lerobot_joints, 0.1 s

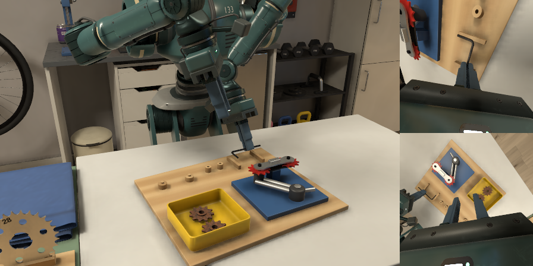R joints 90 31 -68 70 -89 92 -24, 592 -147 1036, 16 31 -94, 90 -44 0, 30. L joints 120 -10 -134 109 -97 54 36, 412 3 847, 44 15 -89, -88 -13 -45, 3. Torso joints 347. Base. Camera 1187 -393 1271, -87 29 -41, 32 95 -1
{"right_j1.pos": 89.9, "right_j2.pos": 30.7, "right_j3.pos": -68.1, "right_j4.pos": 70.4, "right_j5.pos": -89.4, "right_j6.pos": 91.9, "right_j7.pos": -23.8, "right_grip.pos": 28, "left_j1.pos": 120.3, "left_j2.pos": -9.9, "left_j3.pos": -134.1, "left_j4.pos": 109.4, "left_j5.pos": -97.3, "left_j6.pos": 54.1, "left_j7.pos": 36.4, "left_grip.pos": 3, "t1.pos": 347.3, "forward.pos": 0.0, "left.pos": 0.0, "turn_left.pos": 0.0}

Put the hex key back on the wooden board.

{"right_j1.pos": 89.9, "right_j2.pos": 30.6, "right_j3.pos": -68.1, "right_j4.pos": 70.2, "right_j5.pos": -89.4, "right_j6.pos": 91.9, "right_j7.pos": -23.9, "right_grip.pos": 28, "left_j1.pos": 118.2, "left_j2.pos": -11.3, "left_j3.pos": -133.8, "left_j4.pos": 108.0, "left_j5.pos": -98.3, "left_j6.pos": 57.2, "left_j7.pos": 37.6, "left_grip.pos": 0, "t1.pos": 346.6, "forward.pos": -0.1, "left.pos": 0.2, "turn_left.pos": 0.0}
